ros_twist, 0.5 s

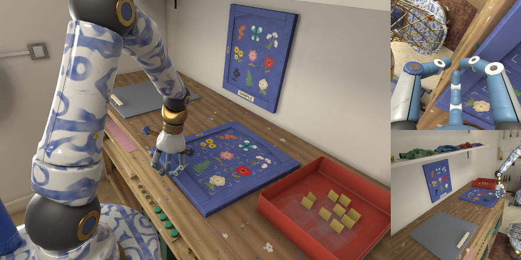R 360 192 53, -14 1 -99, 99 -3 -14, 16, tips 0 -17 145, 13 8 144, -13 8 144. Base. Camera 59 -345 593, 51 68 -53, 81 -59 3

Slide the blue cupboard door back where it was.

twist: {linear: {x: 0.000, y: 0.000, z: -0.049}, angular: {x: 0.00, y: 0.00, z: 0.00}}
gripper: {position: 0.023}
thumb: {thumb_x: 0.000, thumb_y: -0.009, thumb_z: 0.005}
index: {index_x: 0.013, index_y: 0.008, index_z: 0.008}
middle: {middle_x: -0.012, middle_y: 0.007, middle_z: 0.007}
cmd_vel: {linear: {x: 0.000, y: 0.000}, angular: {z: 0.000}}
